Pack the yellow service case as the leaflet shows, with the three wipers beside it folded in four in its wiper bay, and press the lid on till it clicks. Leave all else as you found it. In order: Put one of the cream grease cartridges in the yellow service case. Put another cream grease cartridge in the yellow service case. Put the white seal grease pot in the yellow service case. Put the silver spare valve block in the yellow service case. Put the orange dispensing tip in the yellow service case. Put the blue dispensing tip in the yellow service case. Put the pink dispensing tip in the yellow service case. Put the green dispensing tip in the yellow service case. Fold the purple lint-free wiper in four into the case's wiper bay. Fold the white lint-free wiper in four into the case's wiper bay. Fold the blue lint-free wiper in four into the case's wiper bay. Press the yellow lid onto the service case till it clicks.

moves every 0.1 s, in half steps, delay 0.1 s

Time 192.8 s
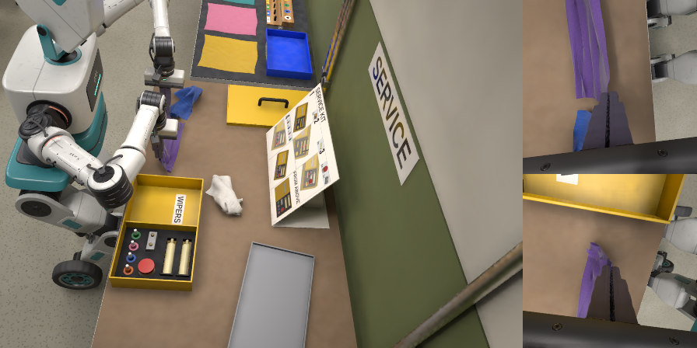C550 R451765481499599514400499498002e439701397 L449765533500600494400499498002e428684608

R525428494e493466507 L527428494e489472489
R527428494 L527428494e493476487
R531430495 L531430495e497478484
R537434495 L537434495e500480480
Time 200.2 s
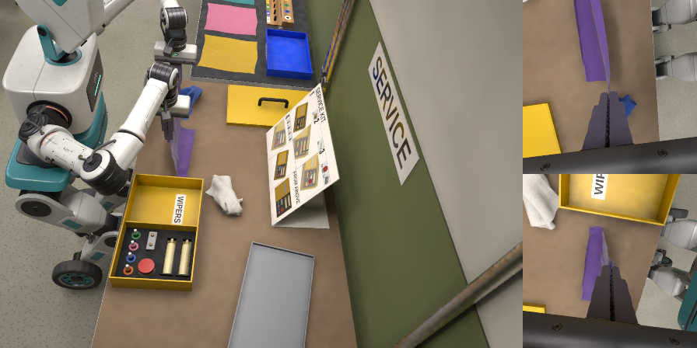C550 R458741477499599514400499498002e436692397 L457740530500600494400500498002e426675603

R464530499 L464528499
R466530499 L466530499
R468530499 L468530499
R466530499 L468530499
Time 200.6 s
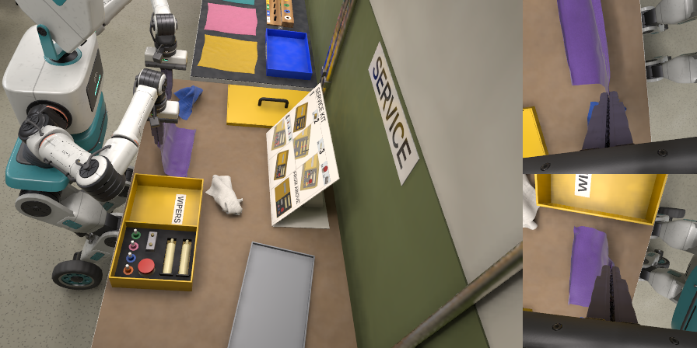C550 R450747477499599514400499498002e435694395 L449747530500600494400500498002e425676605

R466530499 L468530499
R468530497 L468530499
R468530499e495504494 L468530499
R470526499e495502494 L470528499
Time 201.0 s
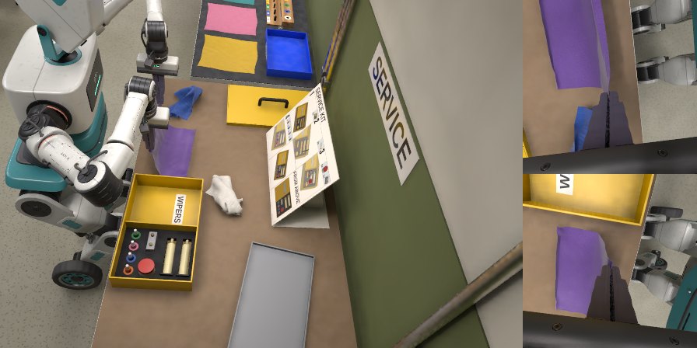C550 R443754477499599514400499498002e434696393 L442753529500600494400500498002e425677606

R478520500e496502496 L478520500
R486514499 L486512499
L494506499
hold
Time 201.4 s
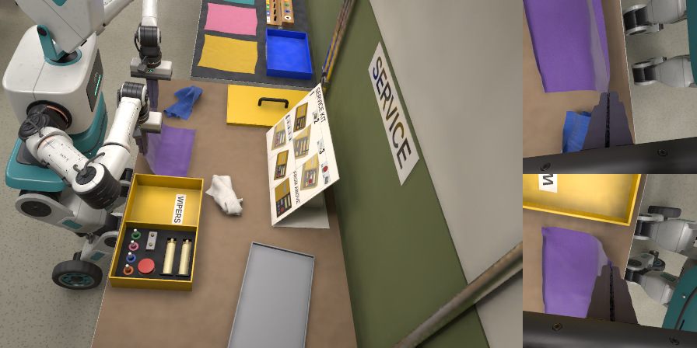C550 R439758477499599514400499498002e433697392 L438757529500600494400499498002e425678607

hold
L500500500
hold
R504500500500500504500 L504500500500500502500
R510500499499500508500 L512500499499502506500
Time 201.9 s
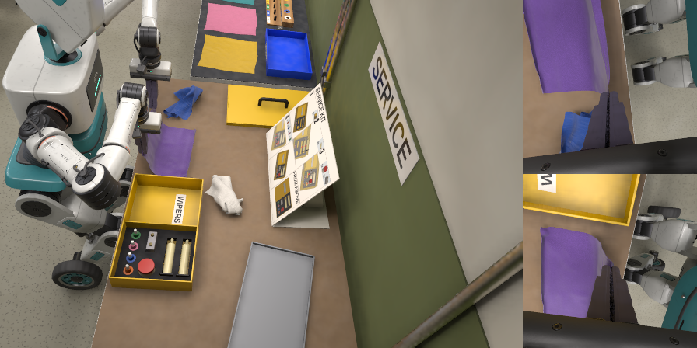C550 R439758477498599514400499498002e433697392 L438757529499600493400499498002e425678607

R518500498499500512500 L522500498499502512500
R524502496500502518500 L528502498499504516500
R530502497500502522500 L532502497500506518500e521514484
R532502497500500522500 L536502497500504518500
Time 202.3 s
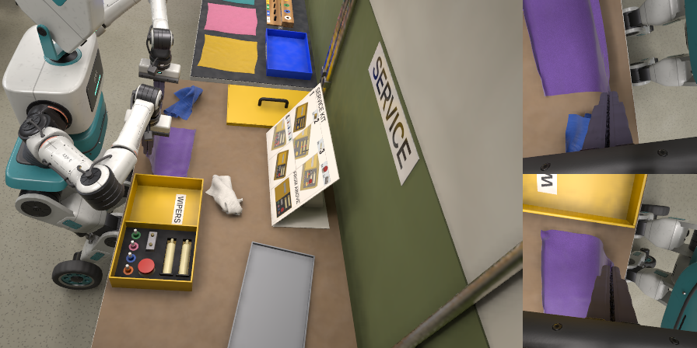C550 R443758476487598514401487498002e435699393 L443758529489599493401489500002e428681606

R530506497498498520500 L536504497500504518500
R530508497500498520500 L534510497500502518500
R530510497500498520500 L534512497500502518500
R530510497500498520500 L534512497501500516500
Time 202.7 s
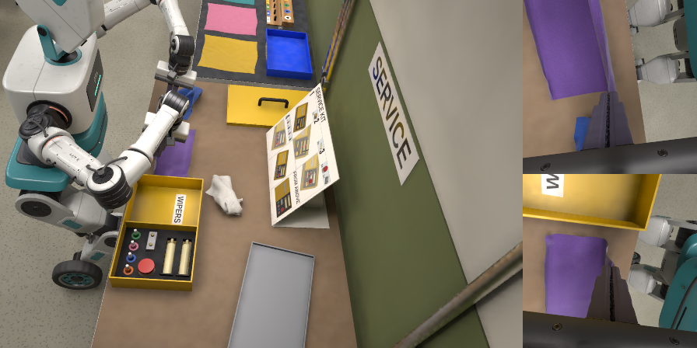C550 R451760475469594514405469497002e440703398 L452759528473596494404474503002e435687599

R528512498498498520500 L532514497499500516500
R526516498498496518500 L530518497499502516500
R524522498501496516500 L530522497501502514500
R524524496501498516500 L528524498501500514500
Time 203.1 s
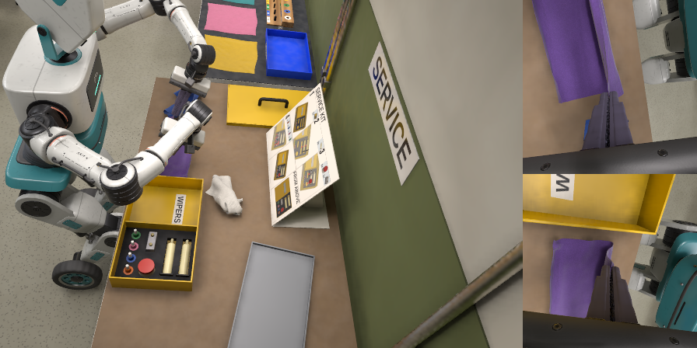C550 R457763475455589513410456495002e445706403 L458763527462592494408462504002e441693592

R524526496501498516500 L526526498501500514500
R524526498499498516500 L526526498501502514500
R522526498499498516500 L526526498501502512500
R522528498501498516500 L526528498499500512500
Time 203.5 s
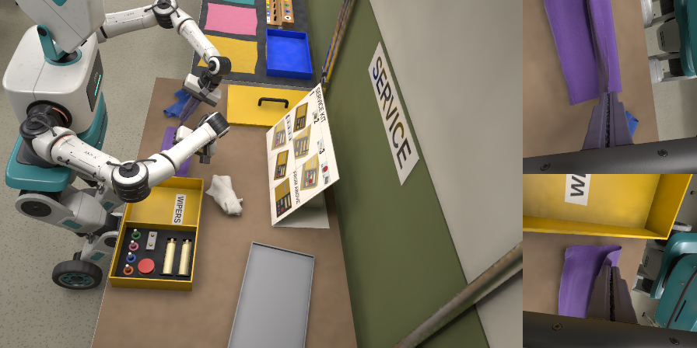C550 R461768474446583512416446494002e448710408 L464768527453588495412453504002e444699586

R520530498501498514500 L524530498499500512500
R520530498499498512500 L522530498501502512500
R518530498499498512500 L520530498501502510500
R516530497499498510500 L518530498501500508500
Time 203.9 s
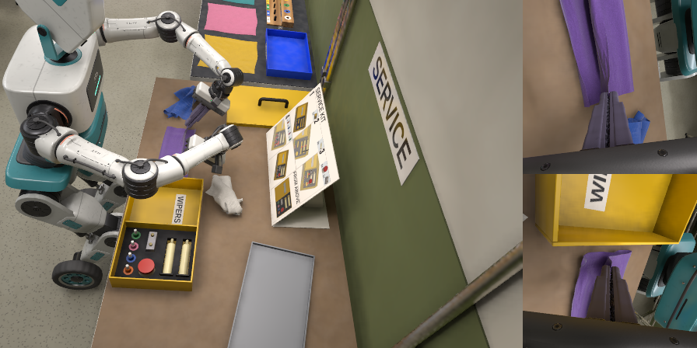C550 R466775474435575512424436492002e453717417 L469775526444583495417444505002e448708575

R512522499499498508500 L514522499499500506500
R508514499 L508514499500500504500
R504506500500500502500
hold
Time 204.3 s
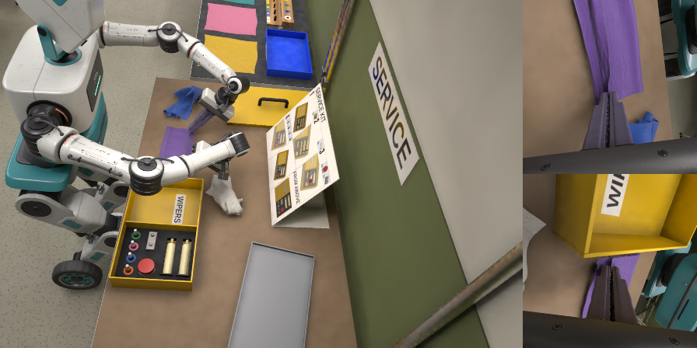C550 R468779473432573511426433492002e455719421 L471778526441580494419441505002e449713570

hold
hold
R500500500500500500512 L500500500500500500512
hold
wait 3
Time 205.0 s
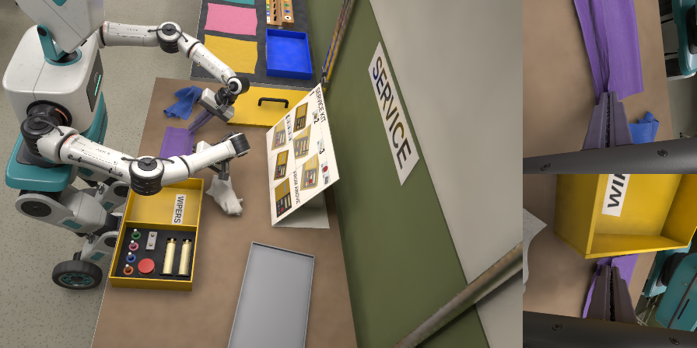C550 R468779474432573511426433492010e455719421 L471778526441581495419441505003e449712570

hold
hold
hold
hold
R508496499500500496500 L508496501500500498500
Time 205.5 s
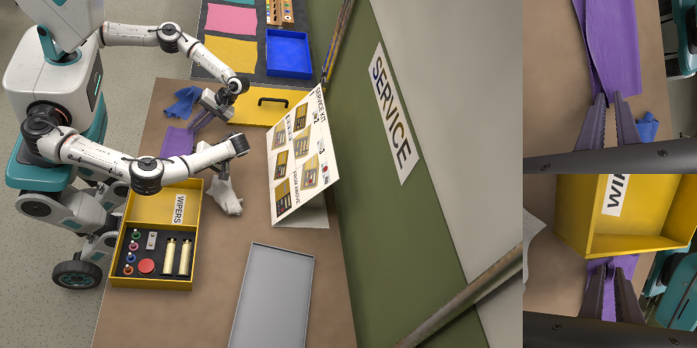C550 R468779473432573511427433492014e455719421 L471778526441581495419441505013e449712570

R516490499501500492500 L516492501501500494500
R526482502499502486500 L522484500499500486500
R532476503500504480507e497466492 L526478500500498480507
R526474504500504474500 L520476502498498478500e491458535
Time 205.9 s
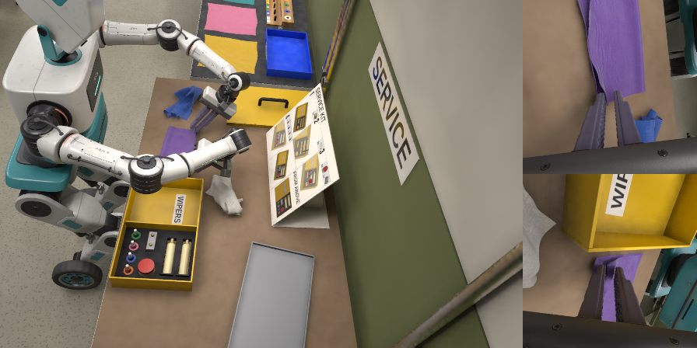C550 R473775474440579512420440493014e454715420 L476775526449586494414449504014e448709572

R514476503500504472513 L510476503496498478513e488452547
R505476506501504470500 L502474502496498476500e483452555
R501476506501504470506 L498476500496496476506
R502476504500504472500 L498476498496498478500
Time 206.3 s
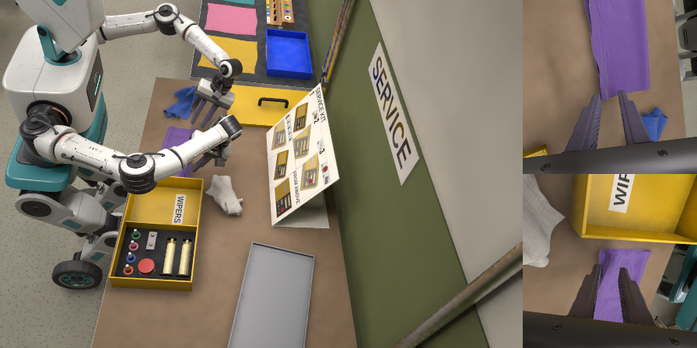C550 R475770475459590513409460495033e450708412 L477770526465593491406466504033e445699583

R502478504500504472505 L498476500496498480505
R502478504500504472500 L500476500496498480500
R501478506500504474500 L500478500496498480500
R502484504500504482500 L500484500495498484500
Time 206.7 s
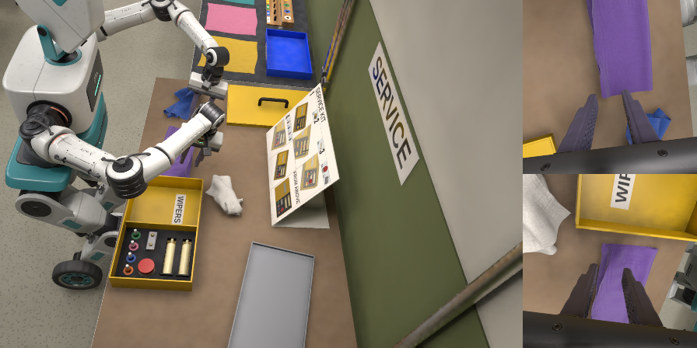C550 R476765476480597514402480498038e446703405 L476765526481597488402481503038e441692591

R500490502499502490500 L500490500497498490500
R502496500501500494500
R500500500500500498503 L500498500500500500503
R500500500
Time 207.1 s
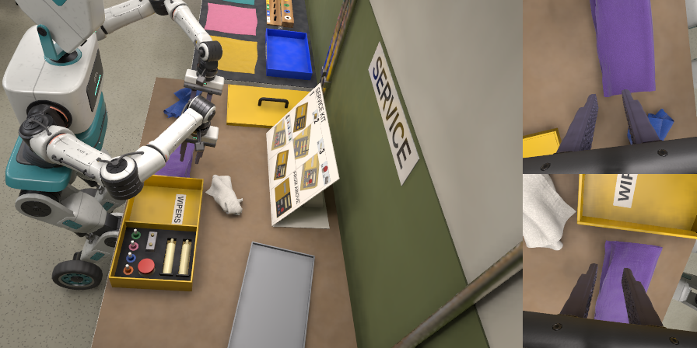C550 R476764476486598514401486499038e444702404 L476764526486598486401486503038e439691594

hold
hold
hold
hold
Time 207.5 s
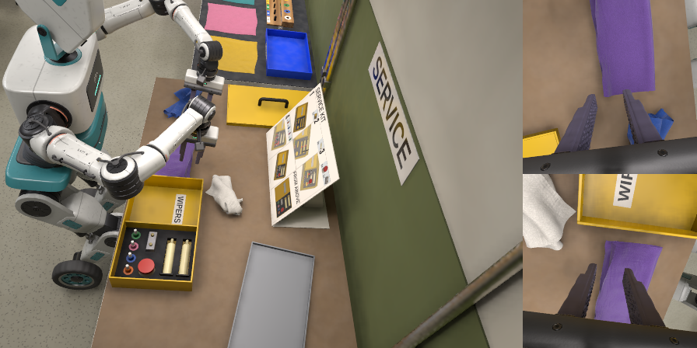C550 R476764476485598514401485499041e445702404 L476764526485598486401486503041e439691594

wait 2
R500500502 L500500502 B500500499
B500500497
R500500504500498500500 L498500504 B500500495
R502502504 L498500504500498500500 B500500494
R501500506 L499500506 B500500493
R501500508500498500500 L499500510500498500500 B500500491
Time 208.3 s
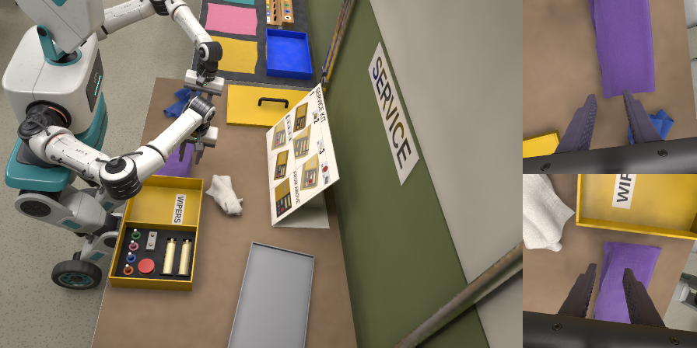C550 R475764476485598514401485500041e444702404 L476764526485598486401486503041e440691594

R503500510 L497500512500498500500 B501500489
R503500512500496500500 L497500512500496500500 B501500488
R505500516500496500500 L497502514500496500500 B500500487
R502500518500496500500 L496500518500496500500 B500500485
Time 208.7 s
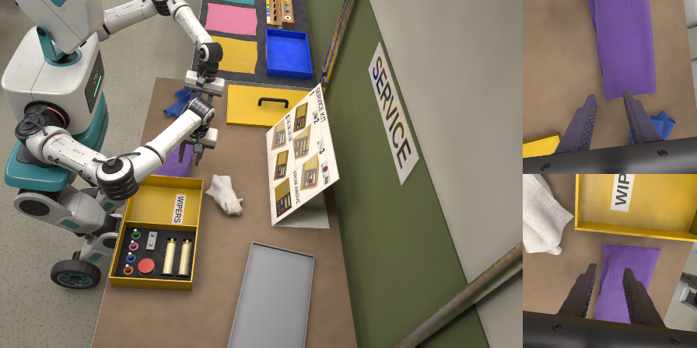C550 R475764474485598514401485501041e442702403 L477764524485598487401486505041e442691593

R502500520500494500500 L494498522500494500500 B500500484
R506500521500494500500 L494500522500494500500 B501500483
R506500523500494500500 L496502524500494500500 B501500482
R506500525500494500500 L496500526500494500500 B501500481
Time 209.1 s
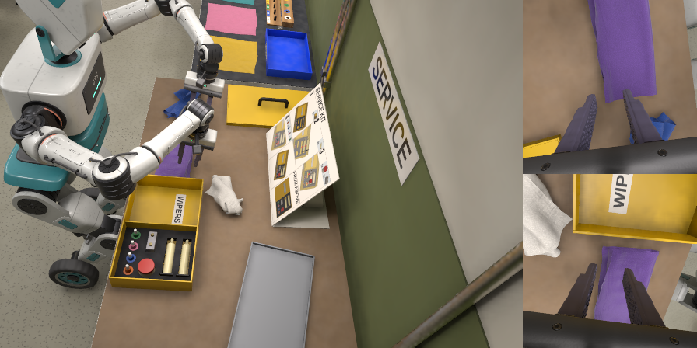C550 R475764473485598514401485502041e440702403 L477764523485598487401486505041e445691594

R506500527500494500500 L494500528500492500500 B500500480
R508500529500492500500 L493500530500492500500 B500500479
R507500531502492500500 L493500532502492500500 B500500478
R507500533502492500500 L493500532502492500500 B501500478
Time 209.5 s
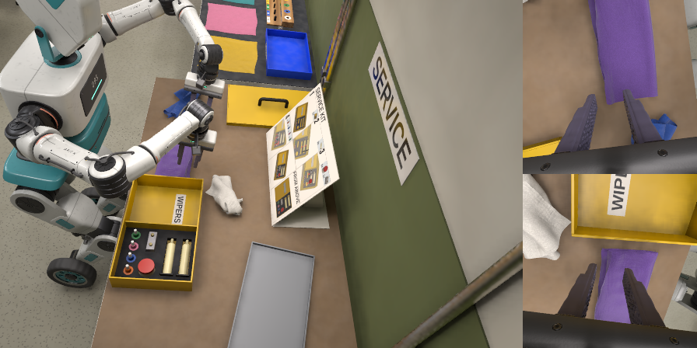C550 R475764472485598514401485503041e437702404 L477764522485598487401486506041e448691595

R507500533500492498500 L493500532500492502500 B501500477
R507500535500492498500 L493500534500492502500e483498531 B501500477
R509500535500492500500 L491500535500492500500e481494532 B500500476
R509500535500490500500 L491500535500492500500 B500500476
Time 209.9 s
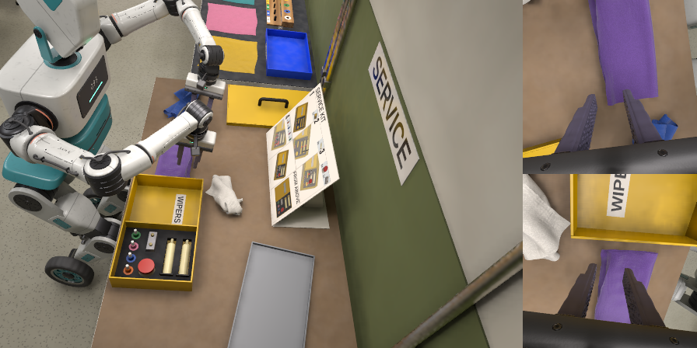C550 R474764472486598515401485503041e434701406 L477764522485598487401486507041e452690596

R509500535500490500500 L493500536500490500500 B501500475
R509500535500492500500 L493500538500490500500 B501500475
R509500535500492500500 L493500538500492500500 B501500476
R509500537500490500500 L493500538500492500500 B501500476
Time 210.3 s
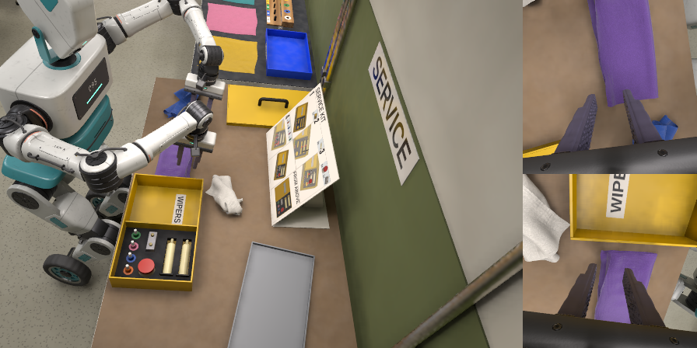C550 R474764471485598515401485504041e431702408 L477764521485598487401486507041e455691598

R509500539500490500500 L493500538502490500500 B501500476
R509500537500490500500 L493500538502490500500 B500500476
R509500535500490498500 L491500537500490500500 B500500476
R509500535500490498500 L493500538500490500500 B501500476
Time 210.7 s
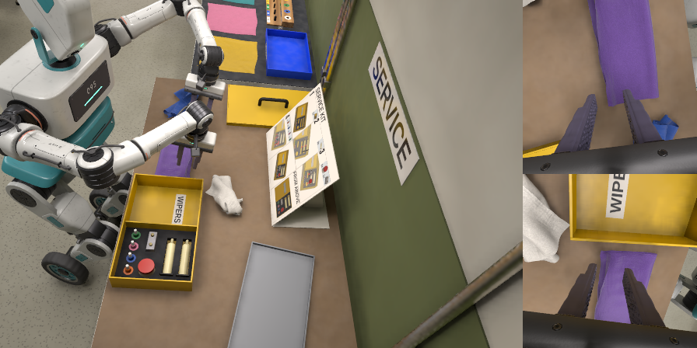C550 R474764471485598515401484504041e428702411 L477764521485598487401486507041e457693599

R509500537500492500500 L493500536500492502500 B501500477
R509500535500492500500 L493500536500492502500 B501500478
R509500535500490500500 L493500536500490500500 B500500479
R509500533500490500500 L493500534500492500500 B500500480
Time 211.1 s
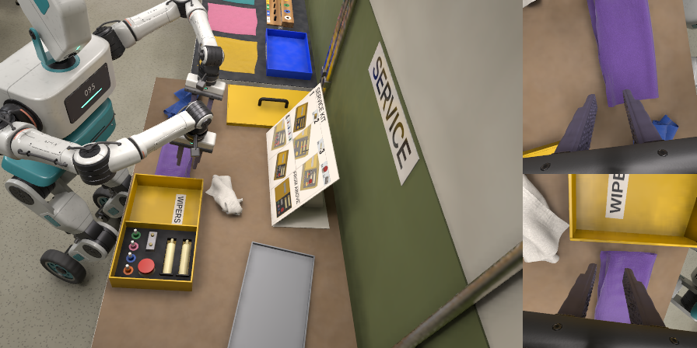C550 R474764471485598515401485504041e425702415 L477764521485598487401486507041e460695600

R507500533500492500500 L493500534502492500500e477502530 B500500481
R507500531500494498500 L493500532502492500500 B501500481
R508500529500494498500 L494500528500492500500 B501500482
R508500527500492500500 L496500528500494500500 B501500484
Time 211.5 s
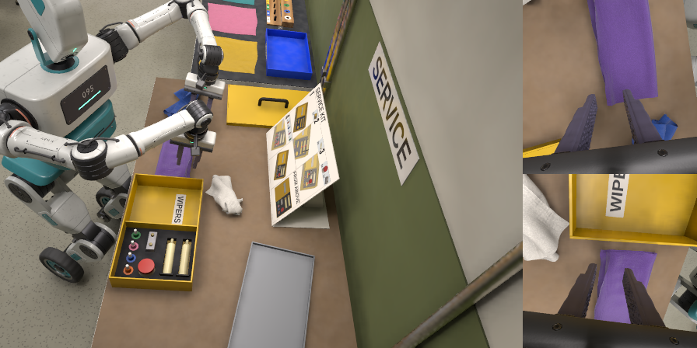C550 R474764471486598515401485504041e423702418 L477764521485598487401486507041e461697601

R508500527500492500500 L496500528500494500500 B500500485
R508500527500494500500 L494500526500494500500 B500500486
R506500523500494500500 L494500524500494500500 B500500487
R504500520500494500500 L496500522500494500500 B500500489
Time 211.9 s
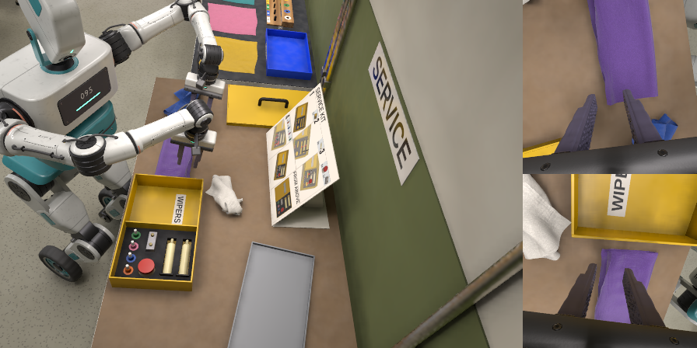C550 R475764472485598514401485503041e422703421 L477764522485598487401486507041e462700602

R504500518500496500500 L496500520502494500500 B500500490
R504500518500496500500 L496500518502496500500 B501500492
R505500514500496500500 L499500516500496500500 B501500493
R503500514500496500500 L499500514 B500500495
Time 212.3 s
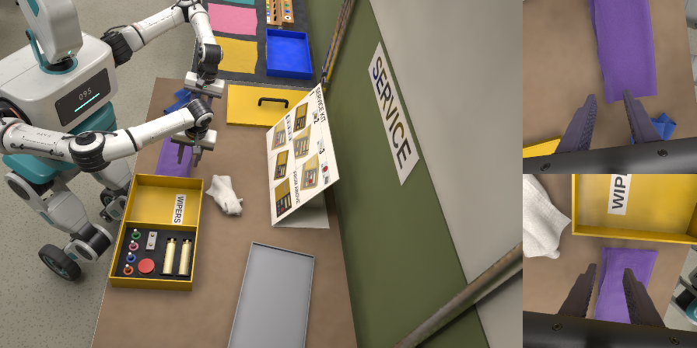C550 R475764473485598514401485502041e421703424 L477764523485598487401486506041e462702603

R503500512 L497500510500498500500 B500500496
R503500508500498498500 L497500508500498500500
R503500506 L499500506
R502500504500498500500 L499500506500498502500
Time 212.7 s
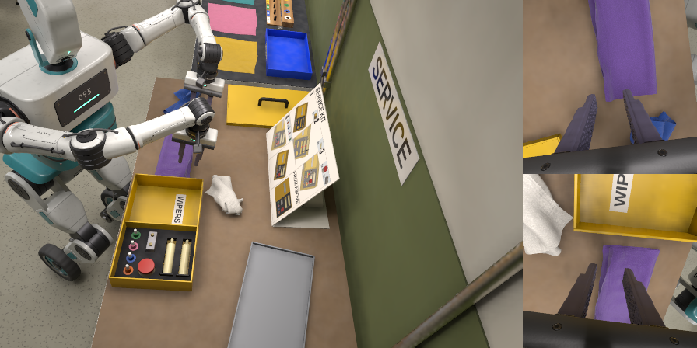C550 R475764474485598514401485501041e421703425 L477764524486598487401486505041e462703604

R500500504
L500500502
hold
hold
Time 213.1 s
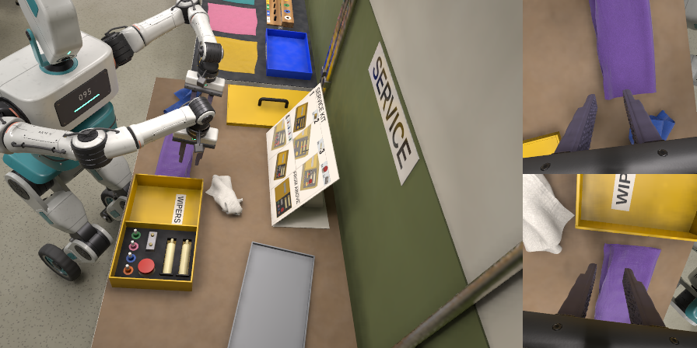C550 R475764475485598514401485500041e421703426 L477764525485598486401485504041e461703605

R498500502500496498500 L500500498500496500500
R496500502500488498500 L501500494502488500500
R492498505500478496500 L499500486504480500500
R487498507501472494500 L500498482506472501500
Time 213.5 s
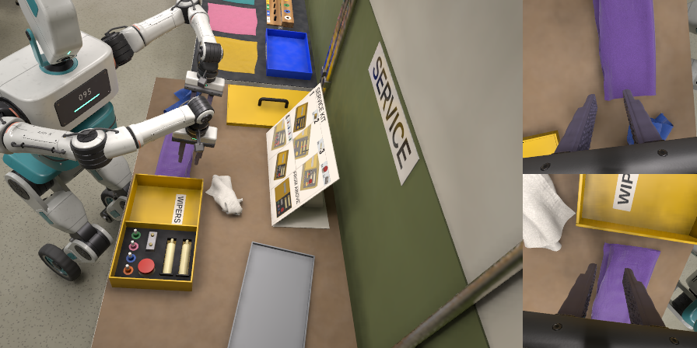C550 R474764475486598513401487491041e421703426 L477764524486598487401485496041e462702603

R487498507499468492500 L500498480508466501500
R487498509499466492500 L500498478508466501500
R485498509501464492500 L500498478506466501500
R485498509501464492500 L500498480506464501500
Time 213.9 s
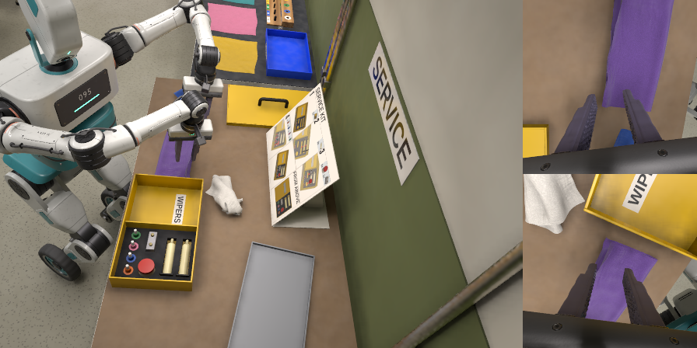C550 R471763477489599509406493467041e421702424 L477763519488599489406486470041e465699599

R485500509499466492500 L500500480506464501500
R485500509499466492500 L500500480506464501500e510478477
R487498509501466492500 L500498480506464501500e508474477
R487498509501466492497 L500496478506466501497
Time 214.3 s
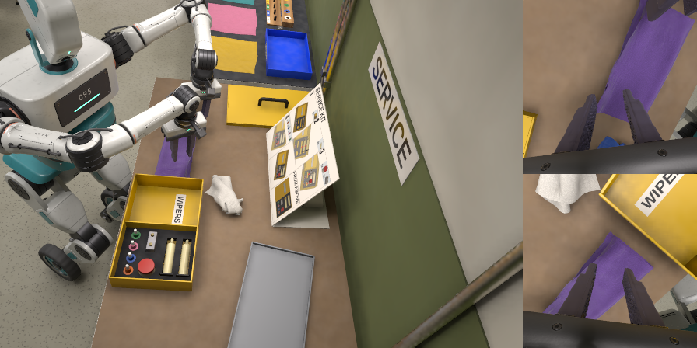C550 R469763479493600507416498446041e420701422 L477763515490599491416487448041e467696595

R485498511501464492500 L500498478506466503500
R485498511501464492500 L500498480508464503497
R487498509499466492500 L500498480508464501500
R487498509499466494500 L500498480506466501500
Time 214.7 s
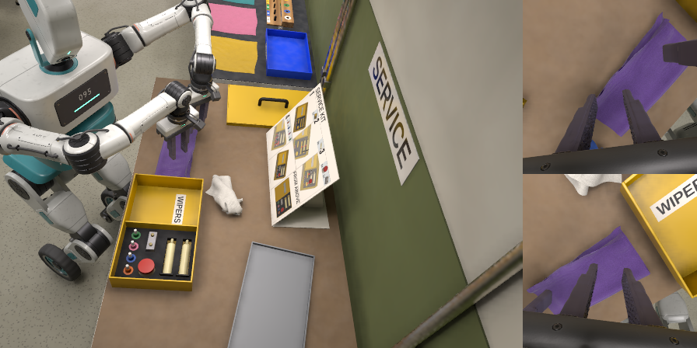C550 R466763481498600506433503426038e419701420 L477763511491599494433490427038e469692589

R485498511501466494500 L500500480506466501500
R485498511501466492500 L500500480508464501500
R487498511501464492500 L498498478506464501500
R484498517499462492500 L498496476508466501500
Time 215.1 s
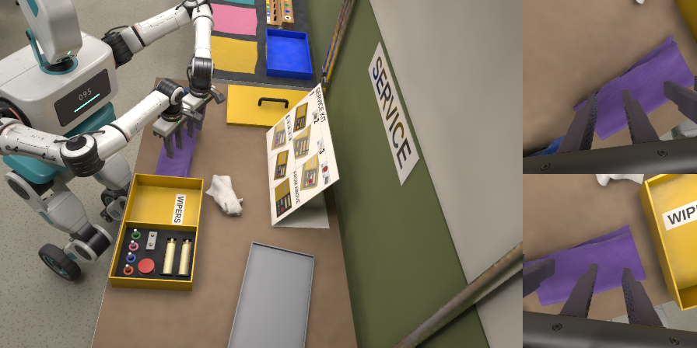C550 R463762482503600507456507410038e418701416 L476762506492600496457493410038e471688583

R482498523497460492500 L500498474510464501500e508472453
R479496530495458492500 L501498470514462501500e509466443
R477496536491454489500 L503498468518460502500
R472494542487450487500 L505498466522456504500
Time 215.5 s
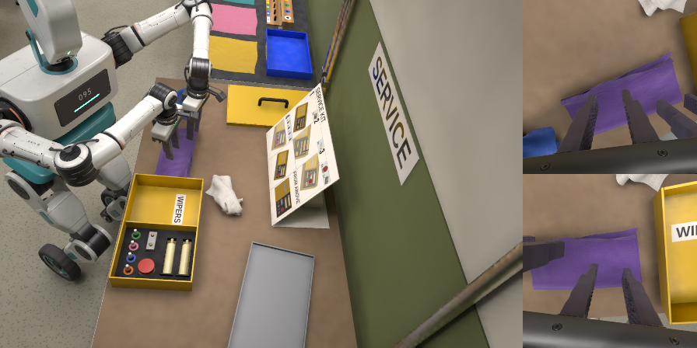C550 R462762481507599514476515404038e415704410 L475762503493599492478491403038e471686582

R468494547481446486500 L507498464526452506500
R478498524473454484500 L502502480533456509500
R487500509485460487500 L497500484524462506500
R489498507493466489500 L497498484514466503500
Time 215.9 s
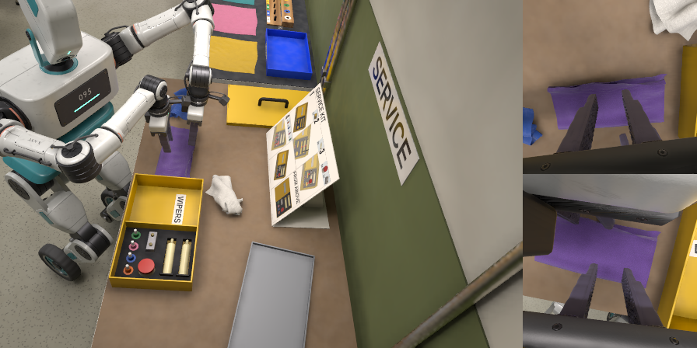C550 R456761489511599510510509401038e417702414 L476761496491600502508503400038e473681568

R492498505497476494500 L499498488508474501500
R494500503498484496500 L499500492506484501500
R498500502
hold
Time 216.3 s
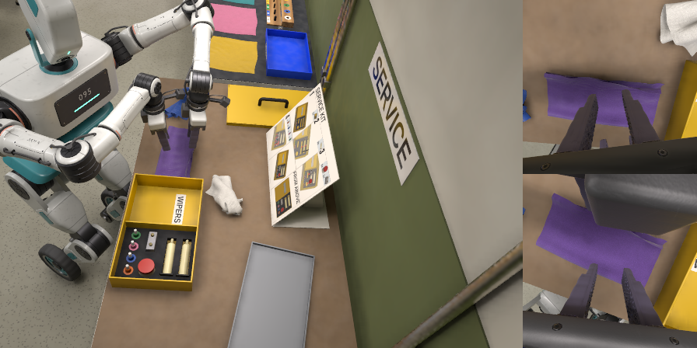C550 R455761490514598510523507403038e417702414 L475761494490599505522507403038e473679564

hold
hold
B500500499
B500500489
B500500472
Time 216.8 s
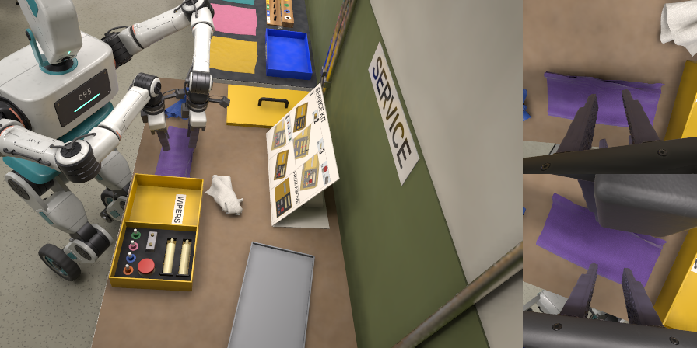C550 R455761490514599510523507403038e416702414 L475761494490599505521507403038e473679564

R498500498 L500500498 B500500456
L500500496 B500500447
B500500448
R500500500 B500500458
